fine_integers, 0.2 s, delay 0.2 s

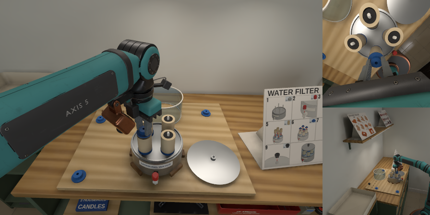R 449 -363 196, 0 0 -100, -82 -58 0, 27. Camera 65 -326 573, 77 -19 -61, -23 -97 1
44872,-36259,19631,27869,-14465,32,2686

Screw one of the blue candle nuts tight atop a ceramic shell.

44923,-36270,19078,27607,-14968,19,1743
